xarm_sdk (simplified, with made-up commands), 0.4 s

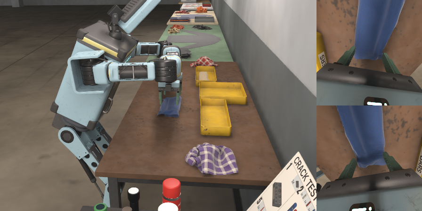R 379 21 59, -1 0 -100, 100 -1 -1, 79. L 383 180 59, 0 1 -100, -100 1 0, 79. Base. Camera 537 -1640 701, -12 92 -37, 99 12 -1
right.set_servo_cartesian([378.7, 20.7, 59.0, -179.7, 0.0, 89.7])
right.set_gripper_position(608)
left.set_servo_cartesian([383.4, 179.8, 59.1, -179.8, 0.5, -90.6])
left.set_gripper_position(608)
base.move(0.0, 0.0, 0.0)

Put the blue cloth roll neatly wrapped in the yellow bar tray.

right.set_servo_cartesian([397.6, 20.5, 42.1, -179.8, 0.0, 89.7])
left.set_servo_cartesian([400.3, 180.2, 43.5, -179.6, 0.6, -90.5])
base.move(-0.1, 0.1, 0.0)
